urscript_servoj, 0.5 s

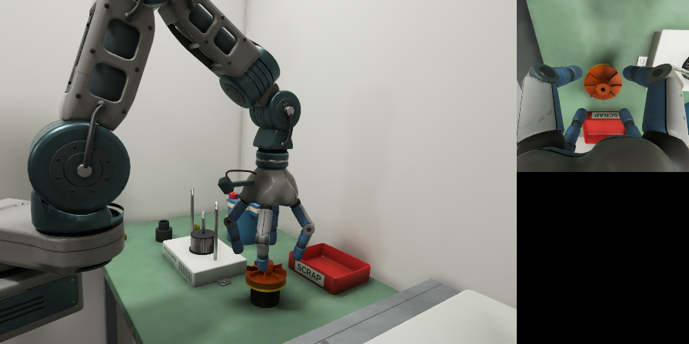R joints 64 -47 10 124 0 46 -48, 431 -242 108, 0 0 -100, 86 51 0, 94, tips 0 -56 157, 56 0 158, 0 57 157, -56 0 158. Torso joints 580. Base. Camera -60 -621 375, 75 63 -19, 65 -76 5
servoj([1.1246, -0.8286, 0.1824, 2.1590, 0.0036, 0.7991, -0.8353])
rq_move(106)
set_thumb([0.000, -0.056, 0.157])
set_index([0.056, 0.000, 0.158])
set_middle([0.000, 0.057, 0.157])
set_ring([-0.056, 0.000, 0.158])
set_torso([0.580])
set_base([0.000, 0.000, 0.0000])

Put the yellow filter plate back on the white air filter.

servoj([1.1205, -0.8245, 0.2567, 2.1870, 0.0043, 0.6956, -0.8352])
set_thumb([0.000, -0.057, 0.157])
set_middle([0.000, 0.056, 0.158])
set_base([0.000, 0.000, 0.0003])
